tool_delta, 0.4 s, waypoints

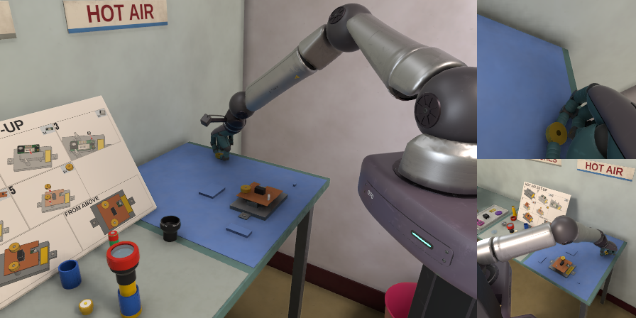R -51 490 1072, 0 100 0, -48 0 88, 10, tips 18 29 106, 18 64 108, 6 44 68, -10 40 60, -21 39 55. Base. Camera 1273, 1 42 91, 100 -2 0

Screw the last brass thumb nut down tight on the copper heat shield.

R502467462500500510490t500502499i501496498m500501497r500501499l500501499 B500500500
